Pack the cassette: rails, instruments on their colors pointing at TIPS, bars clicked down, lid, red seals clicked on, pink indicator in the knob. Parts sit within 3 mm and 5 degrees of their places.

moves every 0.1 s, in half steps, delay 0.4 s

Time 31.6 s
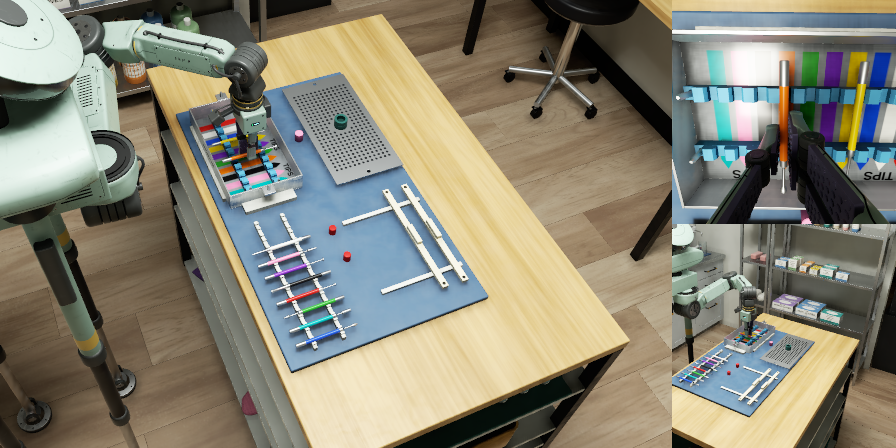C553 R470811534500600500458500591006e385762560

hold
R500500500500500500510
R500500500500500500505
hold
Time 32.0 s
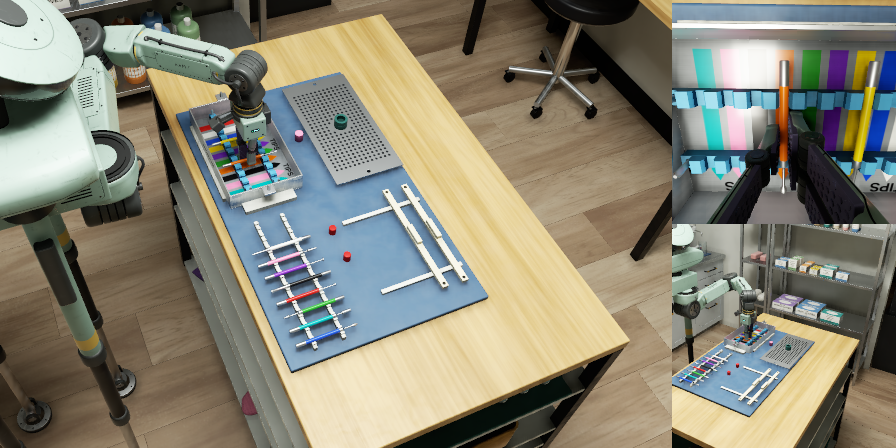C553 R470814534500600500458500591006e385763560

hold
hold
hold
R500486500
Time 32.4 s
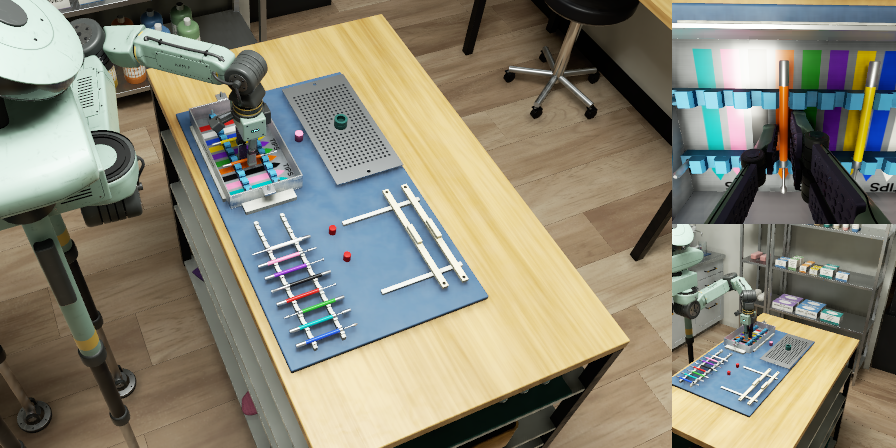C553 R470814534500600500458500591011e385763560

R502470497
R508450478
R515440457
R526448428e552450499
R534464405e572448498
R538482392e584452498
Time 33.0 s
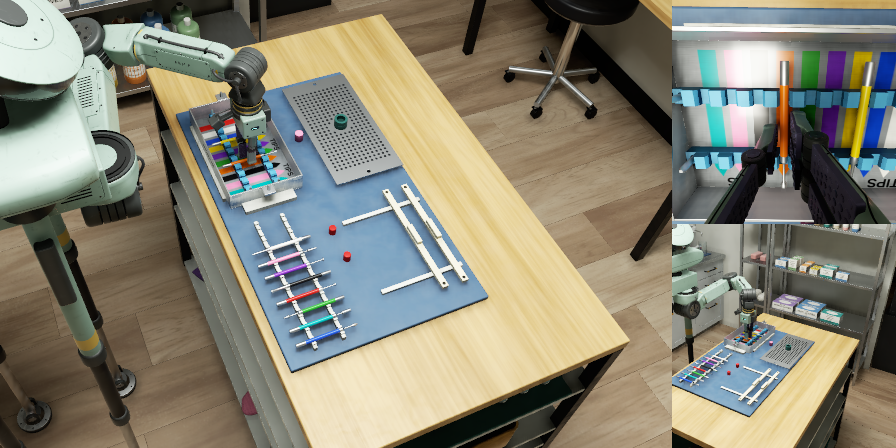C553 R471810533500600500458500591011e386761560

R538492392e592458493
R539498391e600464489
R539502388498502499508e618492491
R537508390e623504488
